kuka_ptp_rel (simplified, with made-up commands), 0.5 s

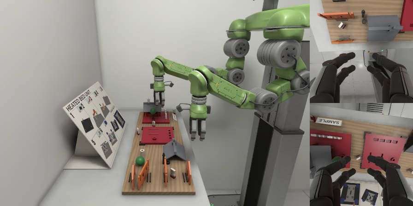R joints -5 -2 85 26 125 141 34, 545 -155 182, 0 0 -100, -11 99 0, 40, tips 18 -33 147, 18 23 147, -18 23 147, -18 -23 147. L joints 8 -45 96 67 73 -163 149, 400 244 178, 0 0 -100, -10 -99 0, 40, tips 18 33 147, 18 -23 147, -18 -23 147, -18 23 147. Torso joints 810. Base. Camera 596 978 582, -2 -94 -33, -100 2 -1

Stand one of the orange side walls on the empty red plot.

R: GRIP(0.0)
R: SET_thumb({thumb_x 0.0, thumb_y 18.6, thumb_z -4.9})
R: SET_index({index_x 0.0, index_y -20.1, index_z -8.9})
R: SET_middle({middle_x 0.0, middle_y -20.1, middle_z -8.9})
R: SET_ring({ring_x 0.0, ring_y 20.1, ring_z -8.9})
L: GRIP(15.4)
L: SET_thumb({thumb_x 0.0, thumb_y -9.0, thumb_z 0.1})
L: SET_index({index_x 0.0, index_y 1.3, index_z 0.1})
L: SET_middle({middle_x 0.0, middle_y 1.3, middle_z 0.1})
L: SET_ring({ring_x 0.0, ring_y -1.3, ring_z 0.1})
